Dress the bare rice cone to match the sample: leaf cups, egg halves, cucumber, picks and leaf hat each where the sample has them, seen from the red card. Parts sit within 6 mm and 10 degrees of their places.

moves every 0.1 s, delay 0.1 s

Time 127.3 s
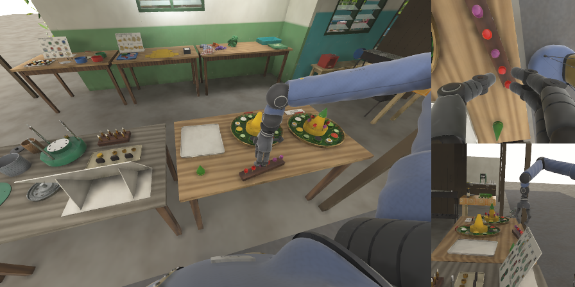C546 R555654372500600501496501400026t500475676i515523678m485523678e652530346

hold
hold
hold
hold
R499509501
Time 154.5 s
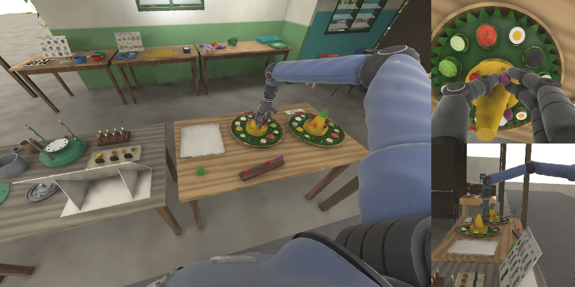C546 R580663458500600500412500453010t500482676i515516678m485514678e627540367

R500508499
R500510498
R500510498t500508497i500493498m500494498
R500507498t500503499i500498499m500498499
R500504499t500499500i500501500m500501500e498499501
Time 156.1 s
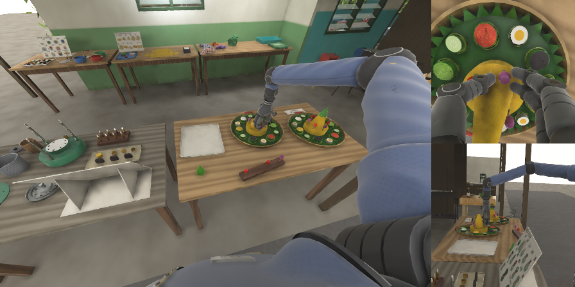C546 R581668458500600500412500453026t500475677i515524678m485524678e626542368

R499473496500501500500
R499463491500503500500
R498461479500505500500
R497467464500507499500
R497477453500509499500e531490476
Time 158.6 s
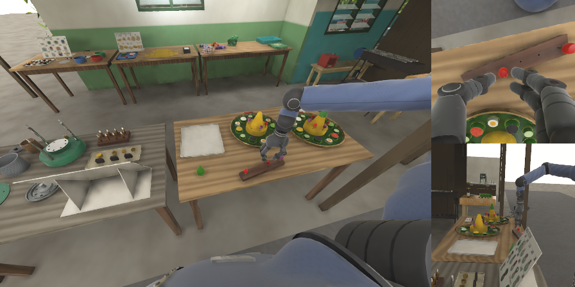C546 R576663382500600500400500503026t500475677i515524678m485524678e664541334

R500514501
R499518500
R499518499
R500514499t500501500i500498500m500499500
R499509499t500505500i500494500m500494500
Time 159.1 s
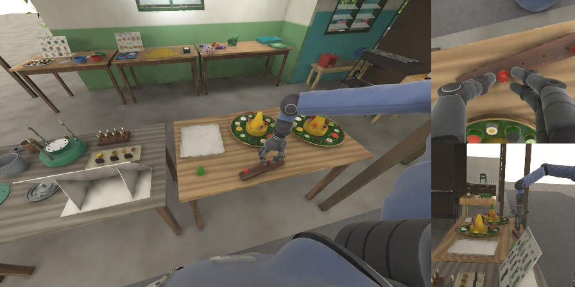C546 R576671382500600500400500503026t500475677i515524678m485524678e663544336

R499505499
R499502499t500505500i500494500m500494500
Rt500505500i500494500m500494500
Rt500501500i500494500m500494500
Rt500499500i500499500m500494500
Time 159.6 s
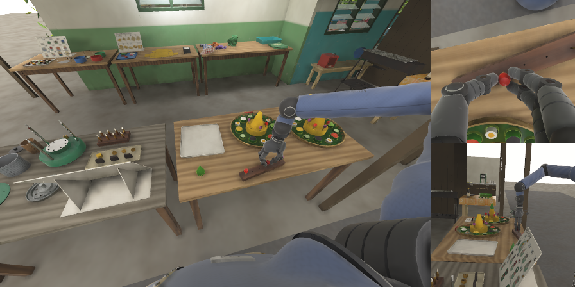C546 R576673382500600500400500503014t500480677i515517679m485517678e663545336

Rt500504499i500497499m500498499
R500495499t500510497i500494498m500496498
R500485499t500514495i500492497m500495497
R499474499t500510496i500493497
R498465501i500491497m500494498
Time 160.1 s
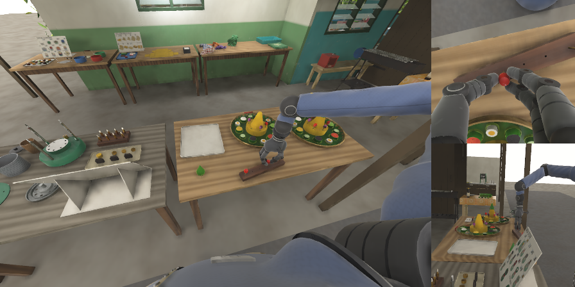C546 R576671382500600500400500503011t500481677i515516679m485514678e664545335

R495467511t500509497m500493498
R491478526t500510496i500490496m500492497e485486516
R486488541t500511496i500489496m500491497e477486526
R483493549e470489532
R482496553e468493533
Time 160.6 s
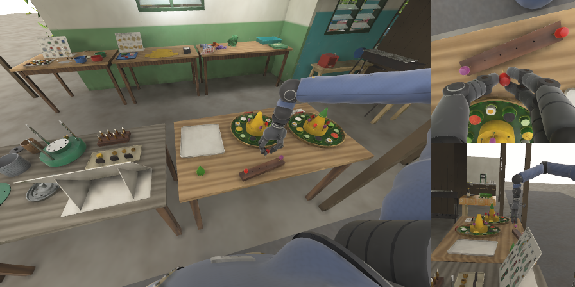C546 R573657393500600500400500503010t500482676i515516679m485514678e660538339

R482498554t500512496e467494532
R482500553e466497531
R482500553e463497531
R482500554e462498530
R482500553e462499528
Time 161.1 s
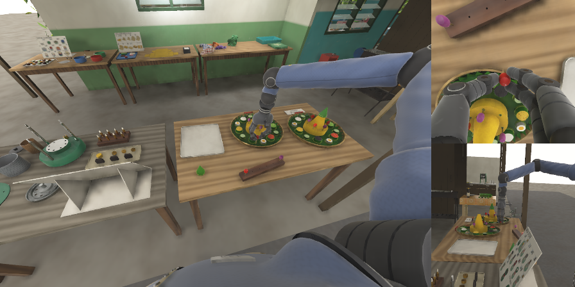C546 R563656421500600499400500503010t500482677i515516679m485514678e641535356

R483500553e460499527
R483500553
R484500554
R486500555
R488500556
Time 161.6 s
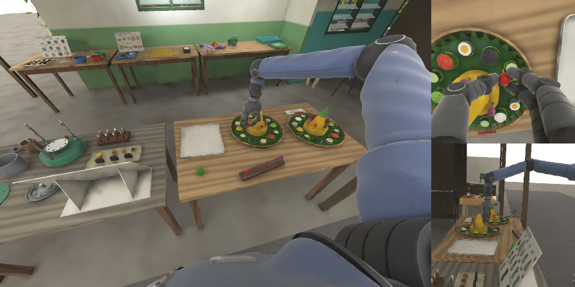C546 R555656450500600499400500503010t500482677i515516679m485514678e619535371

R491500555e446507524
R497501554e446508521
R504501553e444510519
R515502546e449511515
R528501536
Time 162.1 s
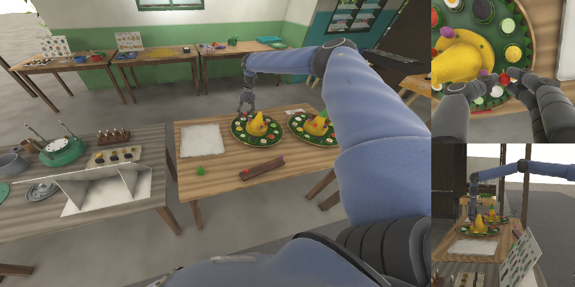C546 R552656480500600499400500503010t500482677i515516679m485514678e591539383

R539500521
R546501506501500499500
R543501497t500510496i500490496m500493497
R532500495t500508497i500492497m500494498
R518500496
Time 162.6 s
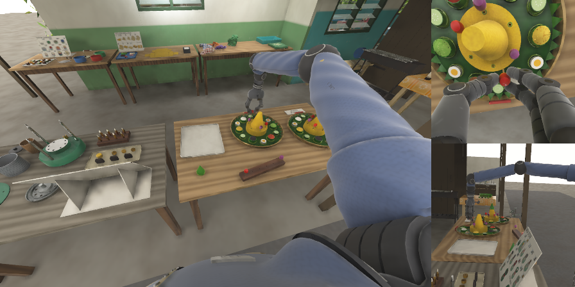C546 R571657490500600499400500503010t500482677i515516679m485514678e586543384

hold
hold
R500500498
hold
R501502498
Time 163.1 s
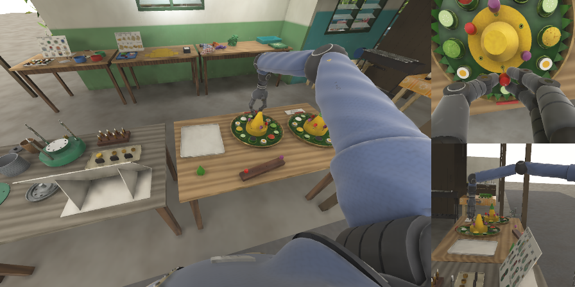C546 R576657489500600500400500503010t500482677i515516679m485514678e590543383

R501507498
R501509498
R501508498
R500505499
R499503499
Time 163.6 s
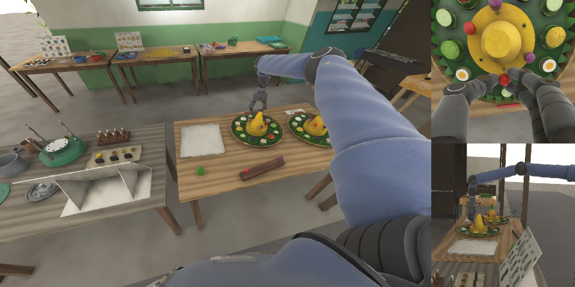C546 R577661489500600500400500503010t500482677i515516679m485514678e590545383

R499502499
R499503499
R500504500
R500504499
R500505498t500510496i500491497m500493497
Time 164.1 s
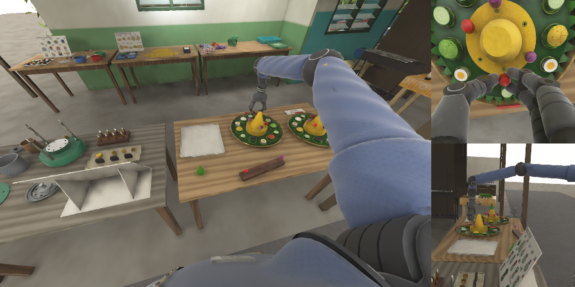C546 R577662490500600500400500503010t500482677i515515678m485514678e589546384

R499505498t500511496i500490497m500492497
Rt500512495i500489496m500491496
hold
hold
R500496498
R500489498
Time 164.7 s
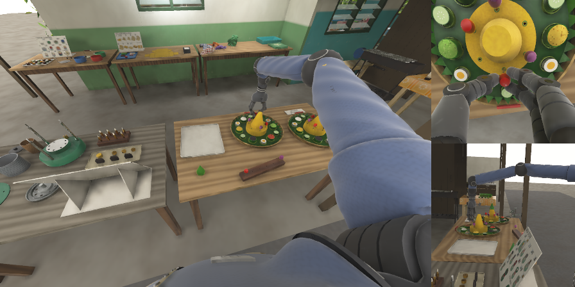C546 R577662490500600500400500503010t500482676i515515678m485514678e589546384

R499484498
R498484497
R498490498
Rt500508497i500492497m500494498
hold
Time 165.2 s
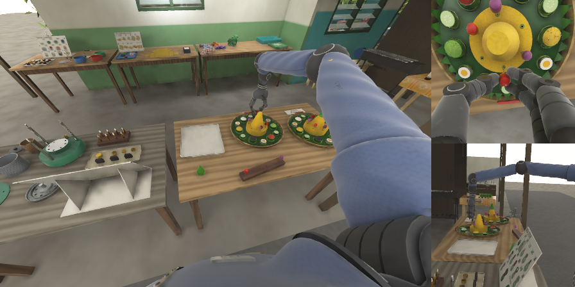C546 R576656489500600500400500503010t500482676i515515678m485514678e591543383

hold
hold
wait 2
R500499498
hold
hold
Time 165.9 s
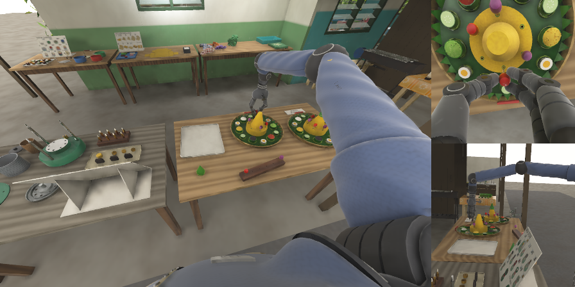C546 R577656489500600500400500503010t500482676i515515678m485514678e590543383

R499500498
hold
R499503498
R498509498
R498512499
R498509499
R499505499
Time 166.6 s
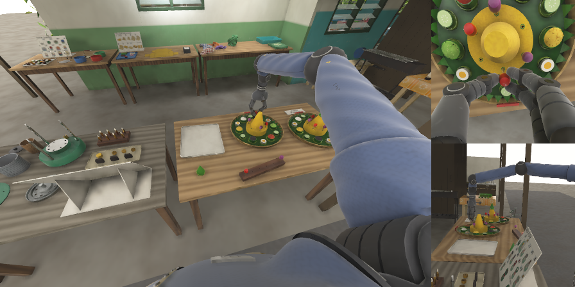C546 R576660489500600500400500503010t500482676i515515678m485514678e590545383

R499503499
R499503499
R499503500
R500504500
R500504499e496502502
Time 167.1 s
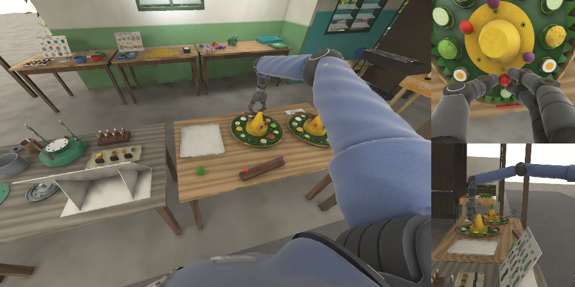C546 R576662489500600500400500503010t500482676i515515678m485514678e589547384

R499503498
hold
hold
hold
R500504499
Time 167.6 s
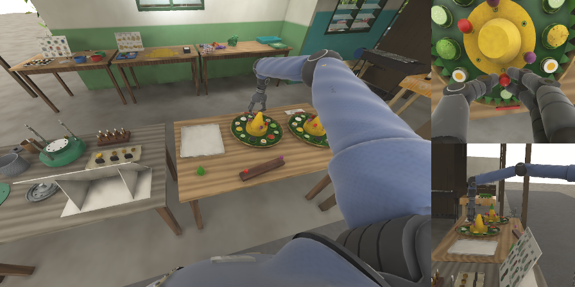C546 R576664489500600500400500503010t500482676i515515678m485514678e589547384

R500508499
R500510498
R500508499t500506498i500494498m500495498
R501506499t500502499i500498499m500498499
R500504498t500499500i500501500m500501500
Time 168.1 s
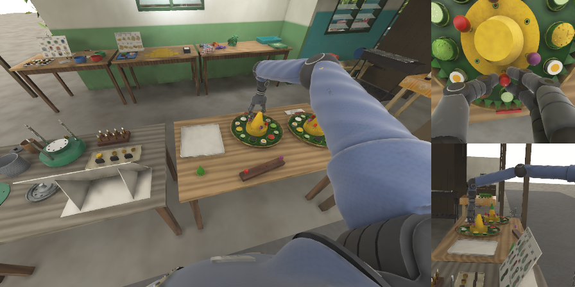C546 R577668489500600500400500503011t500481677i515516678m485514678e588550384

Rt500498500i500502500m500502500
Rt500497500i500503500m500504500
R499500499t500496500i500504500m500505500
Rt500494500i500507500m500509500
Rt500497500m500506500
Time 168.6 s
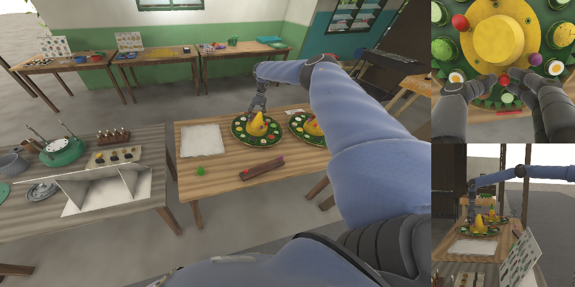C546 R577669489500600500400500503019t500477677i515519679m485518678e588550384

Ri500503500
R500498498
R499490498
R498480499
R495467500
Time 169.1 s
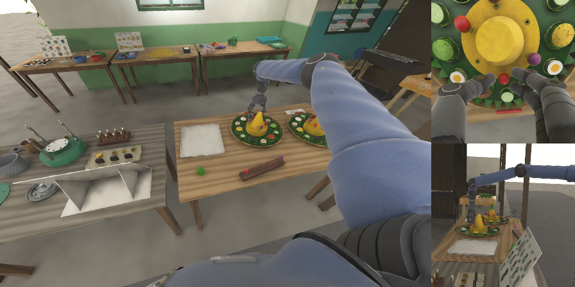C546 R576666489500600500400500503026t500475677i515524679m485523678e589549384

R490461501500501500500
R478469504
R468482504500502500500
R466493492
R472498475500502500500e517488495
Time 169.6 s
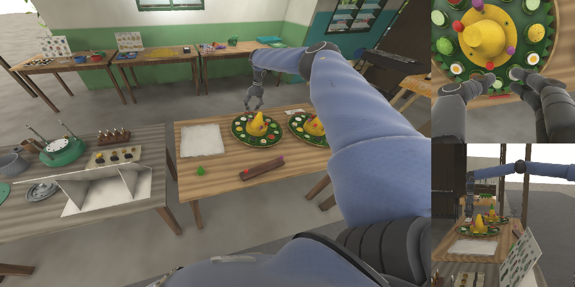C546 R565652490500600500400500505026t500475677i515524679m485523678e586541384

R478499460500502500500e537483488
R481498450
R484498445500501501500
R487500442499502501500
R489500442499502501500e540495482
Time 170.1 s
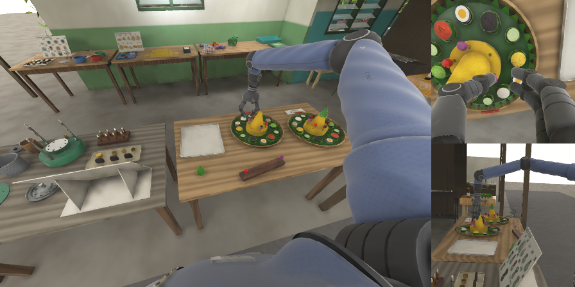C546 R555651468501600501400501508026t500475677i515524679m485524678e604533378

R490500442499502501500e535496483
R490500441e533499483
R492500441499502500500e531501483
R492500441e529500483
R492500441498502501500e526501484
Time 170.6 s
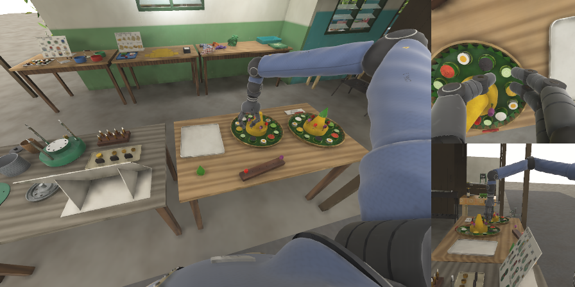C546 R551651438501600502401501512026t500475677i515524679m485524678e624532368

R493501441498502501500e523502485
R493501441e521502486
R493500441499502500500e519502487
R493500441e517502488
R493502441499502500500e515503489
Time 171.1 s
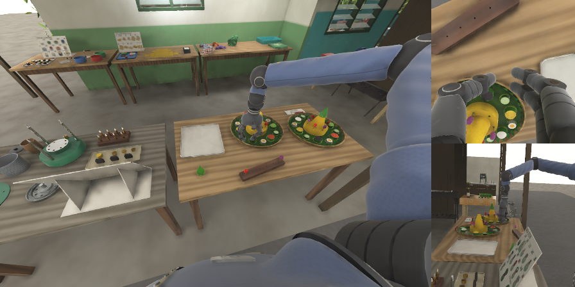C546 R546651404500600502401500515026t500475677i515524679m485524678e638532359

R493502442499502500500e512504491
R493505441498502500500e510505493
R493509443e509506495
R493516448499502500500e504510499
R494522457499502500500e501513502
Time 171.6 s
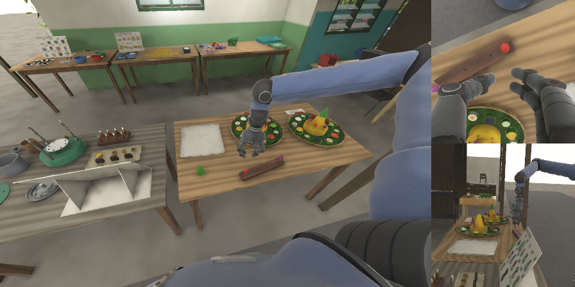C546 R543654377500600501402500518026t500475677i515524679m485523678e642534356

R496524470e499513503
R498521484499501501500
R499512494
hold
R499500499500500500500
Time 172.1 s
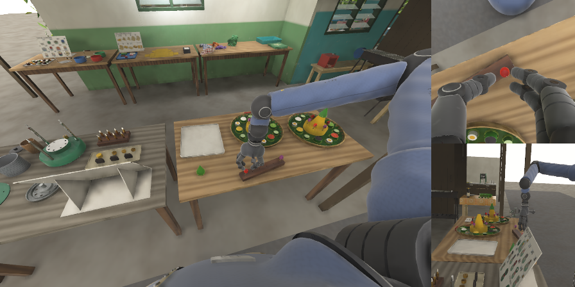C546 R542663367500600500402500520026t500475677i515524679m485523678e641540357

hold
R499501499
R498505500
R497511500
R498516500
